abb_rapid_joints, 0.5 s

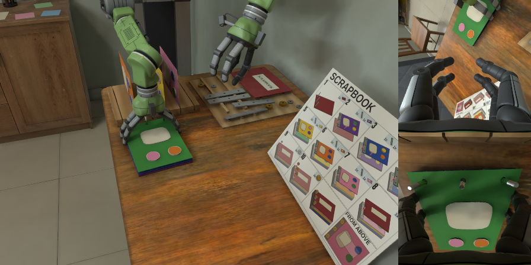R joints -15 28 19 35 29 -99 -59, 589 -65 14, 0 -2 -100, -25 97 -2, 126, tips 18 -86 138, 18 86 138, -18 85 138, -18 -86 138. L joints 7 20 58 26 65 -110 -13, 681 145 252, 27 -47 -84, -62 59 -52, 40, tips 18 28 146, 18 -28 147, -18 -28 147, -18 28 147. Torso joints 746. Base. Camera 1463 -29 654, -80 11 -59, 13 99 0
T_ROB_R: MoveAbsJ [-15.2,28.0,19.1,34.9,29.0,-98.6,-58.7], vmax, fine, tool0;
T_ROB_R: g_MoveTo 126.1;
T_ROB_R: Set_thumb [18.5,-86.0,138.1];
T_ROB_R: Set_index [18.4,85.6,138.5];
T_ROB_R: Set_middle [-18.4,85.4,138.3];
T_ROB_R: Set_ring [-18.4,-86.2,138.3];
T_ROB_L: MoveAbsJ [6.9,20.2,57.8,26.4,65.2,-110.0,-13.4], vmax, fine, tool0;
T_ROB_L: g_MoveTo 39.8;
T_ROB_L: Set_thumb [18.2,28.2,146.4];
T_ROB_L: Set_index [18.4,-27.7,146.8];
T_ROB_L: Set_middle [-18.4,-27.9,147.0];
T_ROB_L: Set_ring [-18.4,28.1,146.8];
Set_torso [745.6];
Set_base [0.0,0.0,0.0];

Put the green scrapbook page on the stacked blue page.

T_ROB_R: MoveAbsJ [-15.1,28.5,18.2,34.5,28.4,-97.1,-59.3], vmax, fine, tool0;
T_ROB_R: Set_thumb [18.5,-87.8,136.8];
T_ROB_R: Set_index [18.4,87.2,137.2];
T_ROB_R: Set_middle [-18.4,87.1,136.9];
T_ROB_R: Set_ring [-18.4,-87.8,137.0];
T_ROB_L: Set_index [18.4,-27.8,146.7];
T_ROB_L: Set_middle [-18.4,-28.0,147.0];
T_ROB_L: Set_ring [-18.4,27.6,146.7];
Set_base [-0.1,-0.1,0.0];
